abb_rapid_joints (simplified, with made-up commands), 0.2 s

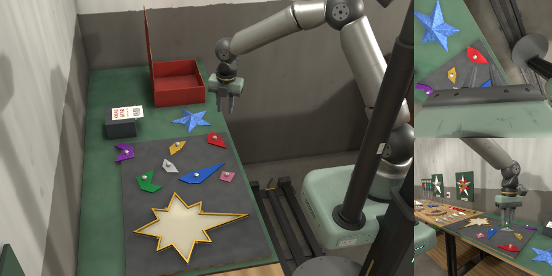R joints -25 35 30 94 -20 57 89, 415 393 154, 0 0 -100, -46 -89 0, 28. Torso joints 463. Base. Camera -705 670 960, 76 -15 -63, -18 -98 1
MoveAbsJ [-24.9,34.6,29.9,94.4,-20.0,56.6,88.9], v10, fine, tool0;
g_MoveTo 28.2;
Set_torso [463.0];
Set_base [0.0,0.0,0.0];

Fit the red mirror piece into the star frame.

MoveAbsJ [-29.1,39.3,26.5,92.6,-20.6,52.8,96.8], v300, fine, tool0;
